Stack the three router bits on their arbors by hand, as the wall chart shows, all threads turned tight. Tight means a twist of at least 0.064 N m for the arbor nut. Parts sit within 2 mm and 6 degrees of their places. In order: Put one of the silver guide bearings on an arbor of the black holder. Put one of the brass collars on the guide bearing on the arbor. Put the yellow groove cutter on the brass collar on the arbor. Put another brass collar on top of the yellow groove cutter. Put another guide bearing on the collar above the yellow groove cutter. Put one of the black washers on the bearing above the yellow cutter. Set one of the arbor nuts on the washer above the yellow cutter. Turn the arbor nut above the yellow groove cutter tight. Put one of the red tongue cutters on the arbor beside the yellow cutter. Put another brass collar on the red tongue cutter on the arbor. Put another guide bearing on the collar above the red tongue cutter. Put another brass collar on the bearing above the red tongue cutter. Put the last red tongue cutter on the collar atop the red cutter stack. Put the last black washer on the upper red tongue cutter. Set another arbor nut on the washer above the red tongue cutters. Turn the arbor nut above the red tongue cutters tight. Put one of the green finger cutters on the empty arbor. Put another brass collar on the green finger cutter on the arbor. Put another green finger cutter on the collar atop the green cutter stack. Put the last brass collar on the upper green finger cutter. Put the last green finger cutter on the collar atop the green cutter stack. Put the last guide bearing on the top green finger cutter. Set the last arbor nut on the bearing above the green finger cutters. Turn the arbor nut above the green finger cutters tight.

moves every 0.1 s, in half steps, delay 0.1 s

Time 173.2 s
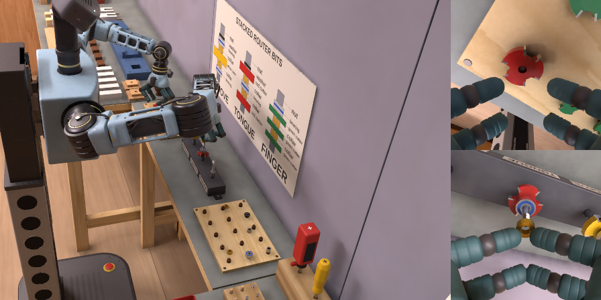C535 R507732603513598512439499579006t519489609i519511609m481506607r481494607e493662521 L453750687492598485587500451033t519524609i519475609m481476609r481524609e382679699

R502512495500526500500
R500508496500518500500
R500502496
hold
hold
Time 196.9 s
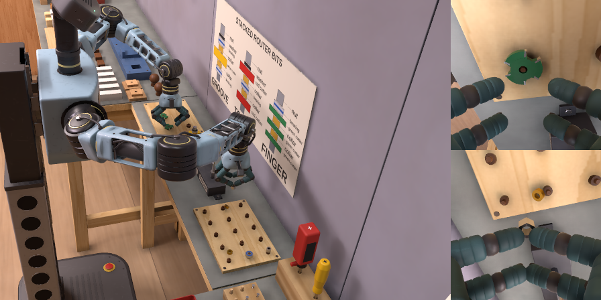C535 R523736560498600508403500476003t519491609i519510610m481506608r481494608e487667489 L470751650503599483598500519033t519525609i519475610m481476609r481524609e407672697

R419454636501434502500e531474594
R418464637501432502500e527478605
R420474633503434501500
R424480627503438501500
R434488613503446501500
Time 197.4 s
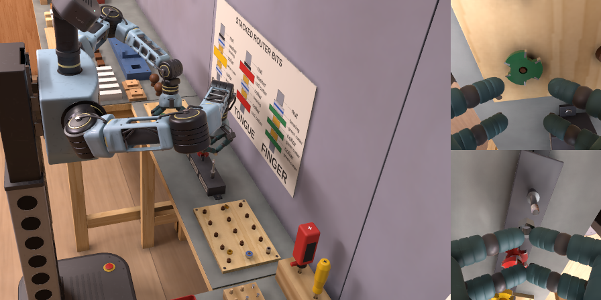C535 R506728588495600506425500434003t519491609i519510610m481506608r481494608e493663511 L470751650503599483598500519033t519525609i519475610m481476609r481524609e407672697

R445494594503454501500e505502592
R461506565502466499500
R475514540502478499500
R487514518
hold
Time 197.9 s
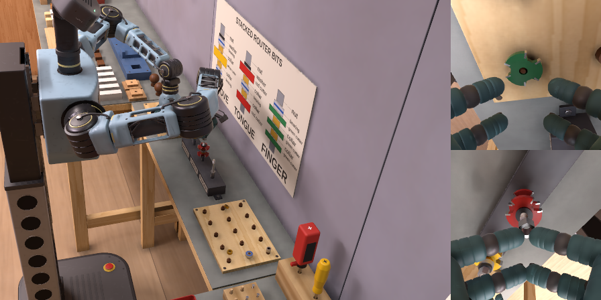C535 R498729602493600504443500418003t519491609i519510610m481506608r481494608e493664524 L470751650503599483598500519033t519525609i519475610m481476609r481524609e407672697

hold
hold
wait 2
R500500496i500494496
hold
hold
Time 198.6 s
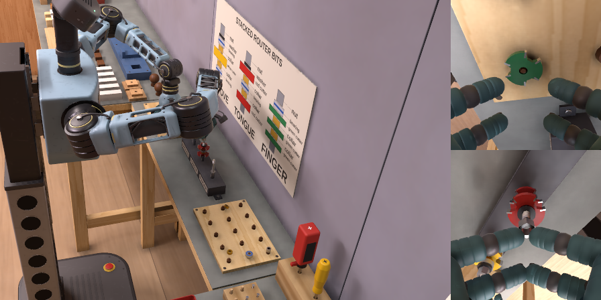C535 R498730603493600505443500418003t519491609i519510610m481506608r481494608e493664524 L470751650503599483598500519033t519525609i519475610m481476609r481524609e407672697

hold
hold
R499504498497500504500
R497510499494500505500
R497514499
R499516498
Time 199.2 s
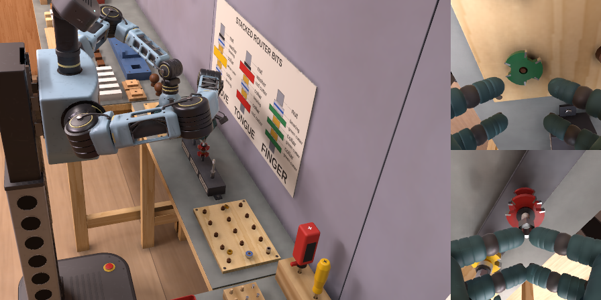C535 R498731603491600502443497418003t519491609i519510610m481506608r481494608e493665526 L470751650503599483598500519033t519525609i519475610m481476609r481524609e407672697

R499514498498500501500
R499514498
hold
hold
hold
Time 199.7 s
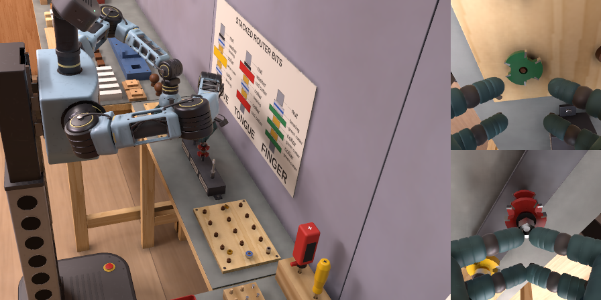C535 R498733603490600502443496418003t519491609i519510610m481506608r481494608e494666527 L470751650503599483598500519033t519525609i519475610m481476609r481524609e407672697

R500502500499522498500
R504502503499550498500e498492501
R510502506498590496500
R515502508498620496500e495480503
R521502505498640496500e494478505
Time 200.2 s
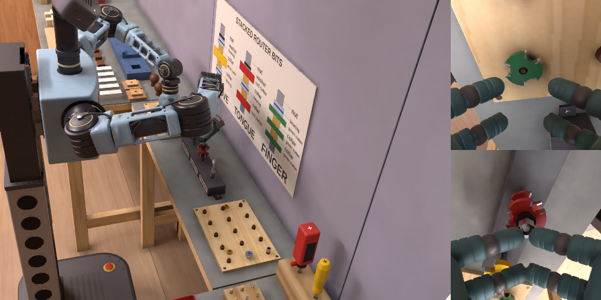C535 R500734604494600504414496449003t519491609i519510610m481506608r481494608e493664527 L470751650503598483598500519033t519525609i519475610m481476609r481524609e407672697

R522502500498646496500e492474506
R522502495496648497500e492478506
R521502489495650498500e491476509
R519502484496650500500e492478511
R517502480496650500500e492478506
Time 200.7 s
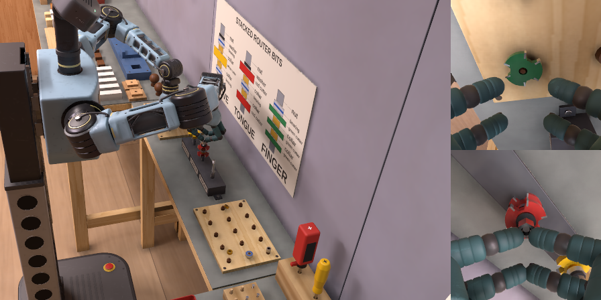C535 R505734604500600504415498552003t519491609i519510609m481506608r481494608e491659529 L470751650503598483598500519033t519525609i519475610m481476609r481524609e407672697

R510502477496648502500e493480504
R507502474496648502500e492478502
R500502473497648504500e491476500
R495502473497650504500e488474499
R492502475499650503500e487472497
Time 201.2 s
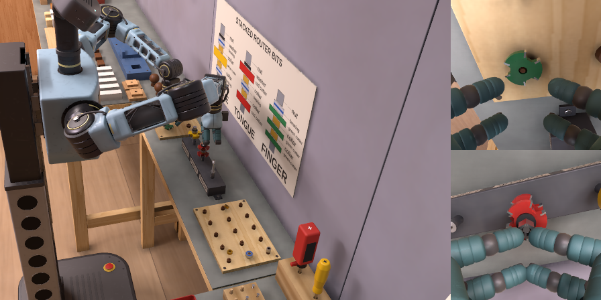C535 R508734599500600501507499600003t519491609i519510609m481506608r481494608e489653528 L470751650503599483598500519033t519525609i519475610m481476609r481524609e407672697

R487500475500650500500e486468498
R483500480500648500500e487474497
R480500483500648500500e491480496 L499500498
R476500488500648500500e494488496
R474500493500648500500e495490498
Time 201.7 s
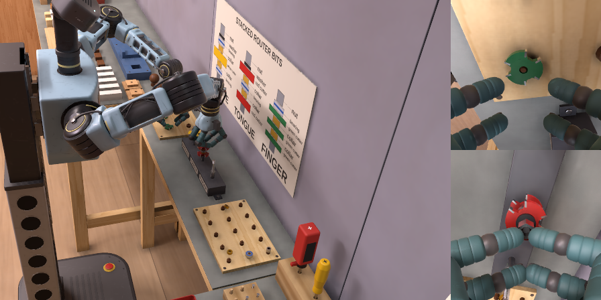C535 R505734595500600500592500539003t519491609i519510609m481506608r481494608e487648527 L470751650503599483598500519033t519525609i519475610m481476609r481524609e407672697

R474500498500648500500e495492503
R475500504500648500500e494492510
R477500507500648500500e494492514
R479500511501644502500e495494516
R484500513501624502500
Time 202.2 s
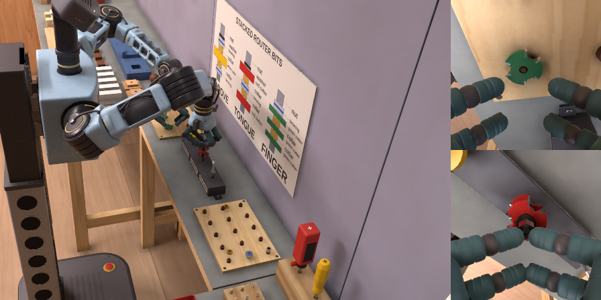C535 R499734596501600500577500436003t519491610i519510609m481506608r481494608e485645528 L470751650503599483598500519033t519525609i519475610m481476609r481524609e407672697

R489500510500596500500
R494500505500558500500
hold
hold
hold
